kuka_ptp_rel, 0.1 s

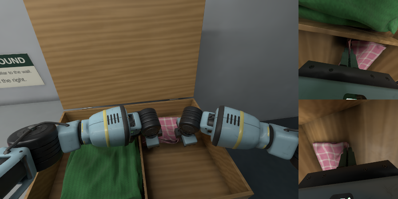R joints 85 32 -88 95 53 -79 -33, 529 -156 48, 28 -6 -96, -95 -19 -26, 3. L joints 85 11 -88 83 54 -76 -5, 519 -13 47, 27 -7 -96, 95 18 26, 3. Torso joints 474. Base. Head 0 40. Camera 153 0 603, 77 0 -64, 0 -100 0

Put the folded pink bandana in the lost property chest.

R: PTP_REL {A1 -0.18, A2 0.15, A3 -0.08, A4 0.25, A5 -0.20, A6 0.07, A7 0.18}
R: GRIP(1.0)
L: PTP_REL {A1 -0.17, A2 0.07, A3 -0.10, A4 0.23, A5 -0.20, A6 0.03, A7 0.23}
L: GRIP(2.4)
